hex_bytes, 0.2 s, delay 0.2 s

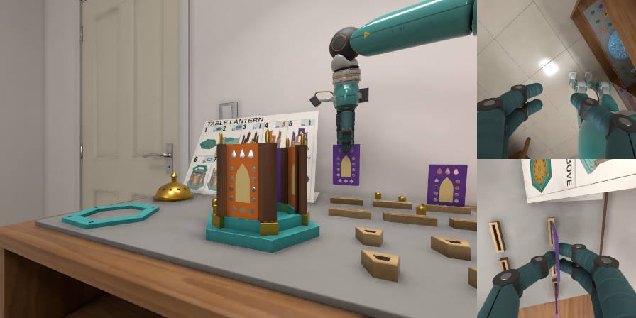R 268 -33 523, 8 98 16, 42 -18 89, 0, tips 0 -7 145, 12 8 146, -12 8 146. L -389 -112 -17, 0 100 0, 91 0 42, 35, tips 0 27 145, 12 -25 146, -12 -25 146. Base. Head -25 0. Camera 123, 0 0 100, 100 0 0

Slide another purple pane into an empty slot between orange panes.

9137386558287E1923FFF800800800800800800800800800800800800800800800B76800800800800800800800800800800800800800800
